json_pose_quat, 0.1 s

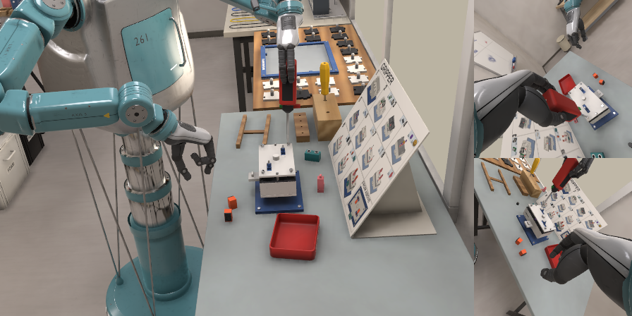R 410 -247 992, 0 0 -100, 57 82 0, 17, tips 15 24 124, 15 69 125, 7 44 74. L 470 74 1103, 0 0 -100, -49 87 0, 39, tips 15 -20 125, 24 -72 125, 7 -74 125. Base. Camera 1039 -1012 1599, -49 71 -51, 85 52 -9
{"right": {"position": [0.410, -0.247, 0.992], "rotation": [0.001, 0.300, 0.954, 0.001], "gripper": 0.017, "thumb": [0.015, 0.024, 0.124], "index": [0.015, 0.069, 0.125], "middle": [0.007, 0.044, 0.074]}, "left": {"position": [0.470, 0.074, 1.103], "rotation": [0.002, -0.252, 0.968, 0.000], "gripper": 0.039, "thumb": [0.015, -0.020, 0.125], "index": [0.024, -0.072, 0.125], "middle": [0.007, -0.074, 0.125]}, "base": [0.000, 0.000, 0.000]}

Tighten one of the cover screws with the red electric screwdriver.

{"right": {"position": [0.410, -0.248, 0.992], "gripper": 0.018}, "left": {"position": [0.470, 0.073, 1.100], "gripper": 0.024, "thumb": [0.015, -0.027, 0.124], "index": [0.023, -0.068, 0.125], "middle": [0.006, -0.071, 0.124]}}
